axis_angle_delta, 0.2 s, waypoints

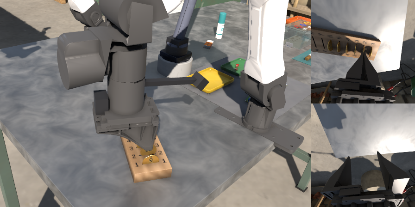R 399 -295 979, -7 1 -100, -3 100 1, 75. L 341 218 905, -1 0 -100, 54 84 -1, 0. Camera 666 494 1264, -65 -54 -53, -67 73 8

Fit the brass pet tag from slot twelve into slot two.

right position: 0.0 0.0 0.0
left position: -0.1 0.0 -0.4; rotation: 0.22 -0.48 0.85 0.2; gripper: 0.0
